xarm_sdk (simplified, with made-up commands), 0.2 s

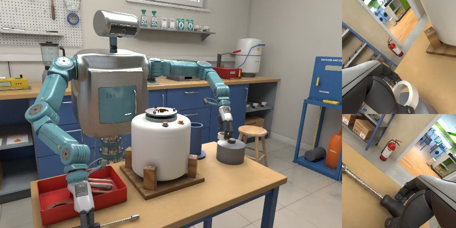R 681 -293 722, 0 0 -100, 99 -13 0, 45, tips 15 17 124, 21 77 126, 4 77 125. L 505 411 846, 0 0 -100, -94 34 0, 52, tips 15 -12 124, 22 -79 125, 4 -79 125. Base. Camera 1330 -410 1243, -82 51 -26, 52 85 3
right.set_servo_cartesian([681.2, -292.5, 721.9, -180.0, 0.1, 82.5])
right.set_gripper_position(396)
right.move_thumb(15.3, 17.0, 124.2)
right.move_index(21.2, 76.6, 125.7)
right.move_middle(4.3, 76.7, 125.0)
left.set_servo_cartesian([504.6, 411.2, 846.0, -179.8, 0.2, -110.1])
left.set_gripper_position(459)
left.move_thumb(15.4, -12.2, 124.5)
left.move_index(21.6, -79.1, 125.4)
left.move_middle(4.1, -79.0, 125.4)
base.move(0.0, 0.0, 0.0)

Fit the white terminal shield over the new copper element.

right.set_servo_cartesian([681.0, -292.4, 722.0, -180.0, 0.1, 82.5])
right.set_gripper_position(398)
right.move_thumb(15.4, 17.1, 124.2)
right.move_index(21.1, 76.6, 125.8)
right.move_middle(4.3, 76.6, 125.0)
left.set_servo_cartesian([505.3, 410.6, 848.1, -179.9, 0.2, -110.2])
left.set_gripper_position(329)
left.move_thumb(17.1, -39.4, 119.5)
left.move_index(20.5, -61.0, 122.4)
left.move_middle(4.7, -67.8, 123.2)
